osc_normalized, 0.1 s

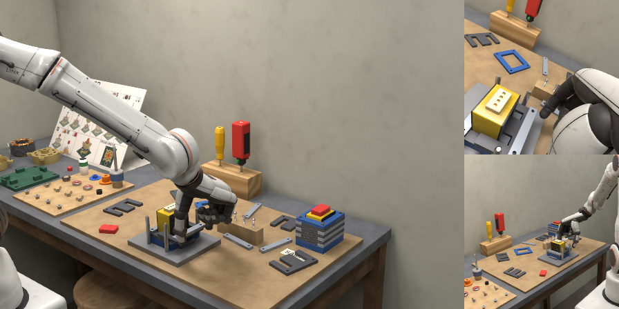R 488 -207 878, 1 23 -97, 100 -4 0, 46, tips 22 20 177, 22 112 178, 9 62 105, -14 57 94, -31 55 84. Base. Camera -415 -1049 1496, 73 59 -33, 62 -78 -2

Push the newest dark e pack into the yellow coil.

[-0.002, 0.017, -0.015, 0.000, 0.000, 0.000, 0.36, -0.006, -0.018, 0.000, 0.000, 0.018, 0.000, 0.000, 0.000, 0.000, 0.000, 0.000, 0.000, 0.000, 0.000, 0.000, 0.000, 0.000, 0.000]
